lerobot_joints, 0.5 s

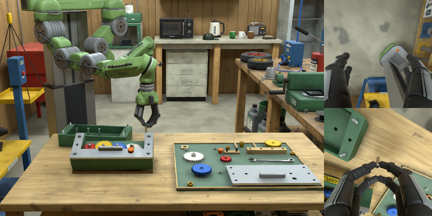R joints -9 45 28 28 135 127 74, 673 -103 969, 0 0 -100, 34 94 0, 4, tips 19 -11 146, 18 10 146, -18 5 143, -18 -6 143. L joints 92 -54 83 86 66 -155 105, 70 468 943, 0 0 -100, 66 -76 0, 126, tips 18 74 147, 18 -74 147, -18 -74 147, -18 74 147. Torso joints 737. Base. Camera 1712 -1060 1498, -67 67 -31, 71 70 0
{"right_j1.pos": -9.1, "right_j2.pos": 45.5, "right_j3.pos": 28.4, "right_j4.pos": 28.2, "right_j5.pos": 134.7, "right_j6.pos": 127.3, "right_j7.pos": 73.9, "right_grip.pos": 3, "right_thumb_x.pos": 18.7, "right_thumb_y.pos": -10.8, "right_thumb_z.pos": 145.5, "right_index_x.pos": 18.4, "right_index_y.pos": 9.5, "right_index_z.pos": 145.5, "right_middle_x.pos": -18.4, "right_middle_y.pos": 5.3, "right_middle_z.pos": 143.0, "right_ring_x.pos": -18.4, "right_ring_y.pos": -6.1, "right_ring_z.pos": 142.7, "left_j1.pos": 92.4, "left_j2.pos": -53.6, "left_j3.pos": 83.4, "left_j4.pos": 85.8, "left_j5.pos": 66.4, "left_j6.pos": -155.4, "left_j7.pos": 105.0, "left_grip.pos": 100, "left_thumb_x.pos": 18.4, "left_thumb_y.pos": 74.0, "left_thumb_z.pos": 146.6, "left_index_x.pos": 18.4, "left_index_y.pos": -74.1, "left_index_z.pos": 146.5, "left_middle_x.pos": -18.4, "left_middle_y.pos": -74.1, "left_middle_z.pos": 146.5, "left_ring_x.pos": -18.4, "left_ring_y.pos": 74.1, "left_ring_z.pos": 146.5, "t1.pos": 737.0, "forward.pos": 0.0, "left.pos": 0.0, "turn_left.pos": 0.0}

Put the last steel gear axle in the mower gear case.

{"right_j1.pos": -6.8, "right_j2.pos": 28.9, "right_j3.pos": 48.8, "right_j4.pos": 32.2, "right_j5.pos": 125.0, "right_j6.pos": 141.3, "right_j7.pos": 64.0, "right_grip.pos": 0, "right_thumb_x.pos": 18.7, "right_thumb_y.pos": 0.6, "right_thumb_z.pos": 139.7, "right_index_x.pos": 18.4, "right_index_y.pos": -7.4, "right_index_z.pos": 137.7, "right_middle_x.pos": -18.4, "right_middle_y.pos": -4.7, "right_middle_z.pos": 138.5, "right_ring_x.pos": -18.4, "right_ring_y.pos": 4.4, "right_ring_z.pos": 137.9, "left_j1.pos": 92.5, "left_j2.pos": -53.6, "left_j3.pos": 83.4, "left_j4.pos": 85.8, "left_j5.pos": 66.4, "left_j6.pos": -155.5, "left_j7.pos": 104.9, "left_grip.pos": 100, "left_thumb_x.pos": 18.4, "left_thumb_y.pos": 74.0, "left_thumb_z.pos": 146.6, "left_index_x.pos": 18.4, "left_index_y.pos": -74.1, "left_index_z.pos": 146.5, "left_middle_x.pos": -18.4, "left_middle_y.pos": -74.1, "left_middle_z.pos": 146.5, "left_ring_x.pos": -18.4, "left_ring_y.pos": 74.1, "left_ring_z.pos": 146.5, "t1.pos": 737.0, "forward.pos": 0.1, "left.pos": 0.1, "turn_left.pos": 0.0}
